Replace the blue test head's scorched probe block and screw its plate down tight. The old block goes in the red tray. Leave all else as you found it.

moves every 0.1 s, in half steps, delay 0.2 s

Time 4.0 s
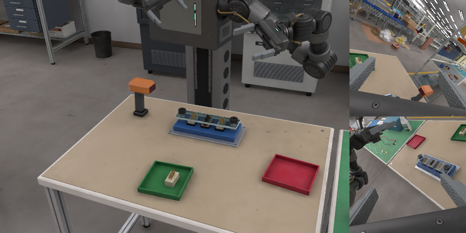C530 R493599601557550434418530451110e393558646 L548604532408508463463459583110e633647589

hold
B501500505
B502500517
L500500500 B504500534
L504500499 B506500549
R504500499 L506500500 B508500560
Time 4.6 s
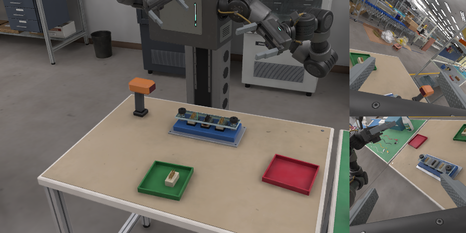C530 R497599599560550437420530447110e394558639 L554604533410509458458459581110e637647594

B509501566
B509501569
B508501566
B508500559
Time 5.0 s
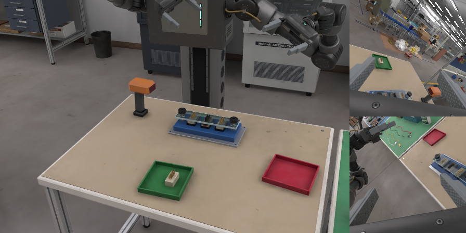C530 R512599593571550450432530433110e403558613 L582604540419508441444459572110e650647616

B506500547
B504500532
L496500499 B502500516
hold
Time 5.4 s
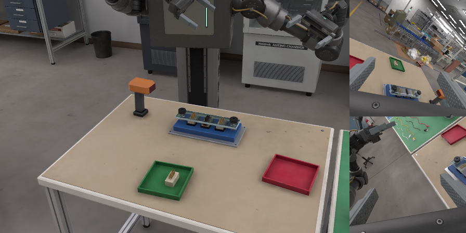C530 R524599591578550461443530424110e414558595 L601604549429508430434459563110e658647634

L496498499
hold
hold
R500500500
